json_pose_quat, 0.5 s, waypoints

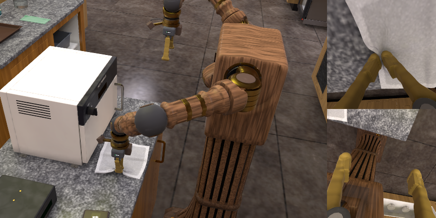R 340 -97 374, 0 0 -100, 0 -100 0, 100. L 438 274 24, 0 6 -100, 7 -100 -6, 3. Camera 158 1184 1007, 11 -80 -58, -98 -19 8
{"right": {"position": [0.340, -0.097, 0.374], "rotation": [0.002, 1.000, 0.000, -0.001], "gripper": 0.100}, "left": {"position": [0.438, 0.274, 0.024], "rotation": [0.028, -0.999, -0.037, 0.000], "gripper": 0.003}}

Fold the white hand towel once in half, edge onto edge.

{"right": {"position": [0.340, -0.098, 0.374], "rotation": [0.001, 1.000, 0.000, 0.000]}, "left": {"position": [0.438, 0.270, 0.043], "rotation": [0.101, -0.994, -0.036, -0.002], "gripper": 0.005}}
